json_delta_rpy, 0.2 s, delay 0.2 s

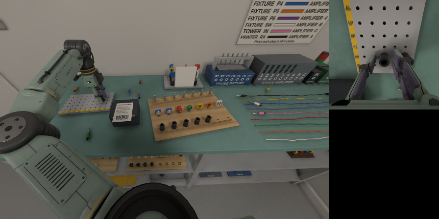R 816 189 42, 0 0 -100, 99 -13 0, 38. Base. Camera 235 -20 451, 69 -18 -70, -25 -97 0

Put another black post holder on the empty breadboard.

{"arm": {"position": {"x": -10.0, "y": -12.7, "z": 28.6}, "rotation": {"roll": 0.0, "pitch": 0.0, "yaw": 0.5}}}
